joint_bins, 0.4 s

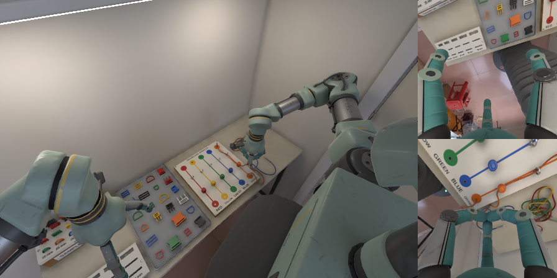R joints 96 75 -117 130 -128 86 -80, 335 -363 860, 0 0 -100, 36 -93 0, 3, tips 0 -9 133, 7 2 132, -10 6 132. L joints 111 42 -93 120 -108 112 -48, 405 171 1070, 0 0 -100, 0 -100 0, 142, tips 0 82 147, 71 -41 147, -71 -41 147. Torso joints 365. Base. Camera 159 149 1537, 43 -54 -73, -78 -62 -1

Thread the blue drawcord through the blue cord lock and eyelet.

104 82 130 137 106 120 153 0 128 128 128 128 128 128 128 128 128 128 128 128 128 128 128 128 255 128 128 128 128 128 128 128 128 128 128 128 128 128
